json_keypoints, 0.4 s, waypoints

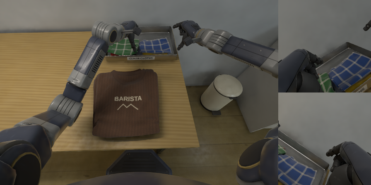R 676 -189 965, 42 30 -86, 85 20 49, 66, tips 15 -9 124, 15 103 125, 7 43 75, -10 40 66, -21 39 59. L 663 12 964, 24 -34 -91, -93 18 -31, 66, tips 15 8 124, 15 -101 125, 7 -44 74, -10 -40 66, -21 -39 60. Base. Head 0 60. Camera 100 -1 1419, 49 0 -87, 0 -100 0
{"right": {"points": [625.7, -225.2, 1067.7, 639.4, -197.8, 943.9, 712.7, -180.4, 986.0], "thumb": [14.9, -8.5, 124.0], "index": [14.9, 102.5, 124.7], "middle": [6.6, 43.1, 74.6], "ring": [-10.2, 40.2, 66.4], "little": [-21.3, 39.4, 59.2]}, "left": {"points": [633.9, 52.9, 1072.7, 622.8, 19.5, 950.3, 702.7, 4.5, 977.1], "thumb": [14.7, 8.1, 124.2], "index": [14.7, -101.4, 125.0], "middle": [6.5, -43.6, 74.2], "ring": [-9.6, -40.0, 65.9], "little": [-20.9, -38.7, 59.8]}, "base": [0.0, 0.0, 0.000], "head": [0.000, 1.050]}

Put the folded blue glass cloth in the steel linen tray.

{"right": {"points": [610.6, -239.5, 1090.0, 624.5, -212.7, 965.2, 701.3, -194.3, 1011.1], "thumb": [14.9, -12.1, 123.5], "index": [15.1, 105.2, 124.2], "middle": [6.6, 43.1, 74.7], "ring": [-10.3, 40.7, 65.9], "little": [-21.0, 39.4, 59.4]}, "left": {"points": [617.2, 89.0, 1100.5, 605.9, 56.8, 977.3, 688.3, 41.6, 1005.3], "thumb": [14.8, 11.8, 123.3], "index": [14.8, -105.2, 123.4], "ring": [-9.6, -40.0, 65.8], "little": [-20.6, -38.6, 59.9]}, "base": [-0.3, 0.1, 0.000], "head": [-0.001, 1.051]}
